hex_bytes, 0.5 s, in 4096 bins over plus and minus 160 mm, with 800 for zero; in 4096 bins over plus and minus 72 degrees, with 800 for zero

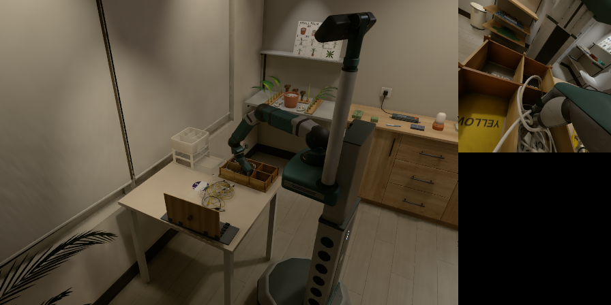R 110 1122 1614, 5 99 13, 51 9 -86, 0, tips 15 44 125, 25 47 125, 6 48 126. Base. Camera 1151, 0 51 86, 100 0 0

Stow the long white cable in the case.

7FD7B1806800800800C7B7EA61A85782896283A81195F84A800800800
